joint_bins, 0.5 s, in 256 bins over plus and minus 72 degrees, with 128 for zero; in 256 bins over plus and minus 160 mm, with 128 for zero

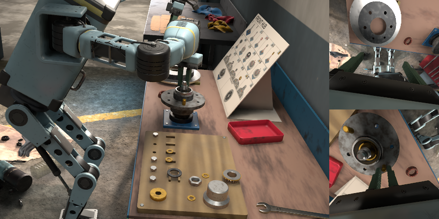R joints 117 38 -84 111 -89 96 10, 469 -151 108, 0 0 -100, -89 46 0, 18. L joints 138 57 -95 110 -56 92 -123, 420 227 209, -23 -27 -94, 5 -96 27, 110. Torso joints 380. Base. Camera 345 -1474 654, 4 89 -45, 100 -1 7

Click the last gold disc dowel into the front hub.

130 128 130 128 130 130 140 0 128 128 128 128 128 128 128 255 128 128 128 128
